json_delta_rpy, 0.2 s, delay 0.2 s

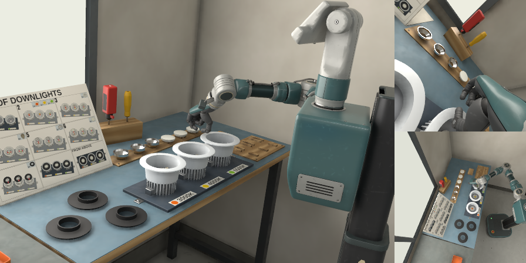R 499 -395 109, -7 -21 -98, 95 -30 0, 7, tips 17 31 106, 18 63 108, 6 43 74, -10 40 66, -22 39 59. Base. Camera 1 1109 664, 30 -89 -33, -93 -35 9

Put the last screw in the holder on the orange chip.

{"arm": {"position": {"x": -1.7, "y": -47.2, "z": -0.9}, "rotation": {"roll": 0.3, "pitch": -0.3, "yaw": -2.0}}}
